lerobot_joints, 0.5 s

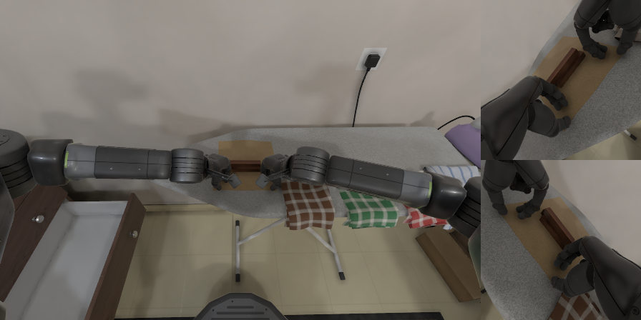R joints 62 42 -83 114 36 -64 57, 448 -93 895, 0 1 -100, 93 38 0, 17, tips 15 31 124, 23 63 125, 6 63 125, -10 40 66, -21 39 60. L joints 80 35 -105 111 37 -58 74, 450 59 894, 0 0 -100, -93 38 0, 17, tips 15 -31 124, 24 -63 126, 6 -63 125, -10 -40 66, -21 -39 60. Torso joints 346. Base. Head 0 49. Camera 75 0 1440, 65 0 -76, 0 -100 0
{"right_j1.pos": 62.0, "right_j2.pos": 41.8, "right_j3.pos": -82.5, "right_j4.pos": 113.8, "right_j5.pos": 35.7, "right_j6.pos": -64.4, "right_j7.pos": 56.7, "right_grip.pos": 18, "right_thumb_x.pos": 15.0, "right_thumb_y.pos": 30.9, "right_thumb_z.pos": 124.4, "right_index_x.pos": 23.5, "right_index_y.pos": 63.2, "right_index_z.pos": 125.4, "right_middle_x.pos": 6.2, "right_middle_y.pos": 63.3, "right_middle_z.pos": 125.3, "right_ring_x.pos": -9.9, "right_ring_y.pos": 40.4, "right_ring_z.pos": 66.0, "right_little_x.pos": -21.5, "right_little_y.pos": 39.3, "right_little_z.pos": 59.6, "left_j1.pos": 80.5, "left_j2.pos": 34.8, "left_j3.pos": -105.0, "left_j4.pos": 111.4, "left_j5.pos": 37.0, "left_j6.pos": -58.0, "left_j7.pos": 73.6, "left_grip.pos": 18, "left_thumb_x.pos": 15.2, "left_thumb_y.pos": -30.9, "left_thumb_z.pos": 124.4, "left_index_x.pos": 23.5, "left_index_y.pos": -62.9, "left_index_z.pos": 125.5, "left_middle_x.pos": 6.4, "left_middle_y.pos": -63.1, "left_middle_z.pos": 125.4, "left_ring_x.pos": -9.6, "left_ring_y.pos": -40.4, "left_ring_z.pos": 65.9, "left_little_x.pos": -21.5, "left_little_y.pos": -39.3, "left_little_z.pos": 59.7, "t1.pos": 346.1, "forward.pos": 0.0, "left.pos": 0.0, "turn_left.pos": 0.0, "pan.pos": 0.0, "tilt.pos": 48.7}

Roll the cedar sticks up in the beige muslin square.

{"right_j1.pos": 61.7, "right_j2.pos": 41.5, "right_j3.pos": -82.6, "right_j4.pos": 113.3, "right_j5.pos": 35.3, "right_j6.pos": -64.1, "right_j7.pos": 56.7, "right_grip.pos": 19, "right_thumb_x.pos": 15.0, "right_thumb_y.pos": 30.7, "right_thumb_z.pos": 124.4, "right_index_x.pos": 23.8, "right_index_y.pos": 63.2, "right_index_z.pos": 125.6, "right_middle_x.pos": 6.2, "right_middle_y.pos": 63.0, "right_middle_z.pos": 125.3, "right_ring_x.pos": -9.9, "right_ring_y.pos": 40.7, "right_ring_z.pos": 66.0, "right_little_x.pos": -20.8, "right_little_y.pos": 39.2, "right_little_z.pos": 59.8, "left_j1.pos": 80.2, "left_j2.pos": 34.7, "left_j3.pos": -105.0, "left_j4.pos": 111.1, "left_j5.pos": 36.8, "left_j6.pos": -57.9, "left_j7.pos": 73.6, "left_grip.pos": 19, "left_thumb_x.pos": 15.1, "left_thumb_y.pos": -29.8, "left_thumb_z.pos": 124.4, "left_index_x.pos": 23.6, "left_index_y.pos": -63.3, "left_index_z.pos": 125.9, "left_middle_x.pos": 6.4, "left_middle_y.pos": -63.1, "left_middle_z.pos": 125.6, "left_ring_x.pos": -9.6, "left_ring_y.pos": -40.6, "left_ring_z.pos": 65.9, "left_little_x.pos": -21.1, "left_little_y.pos": -39.2, "left_little_z.pos": 59.6, "t1.pos": 345.9, "forward.pos": 0.0, "left.pos": 0.0, "turn_left.pos": 0.0, "pan.pos": 0.0, "tilt.pos": 48.7}
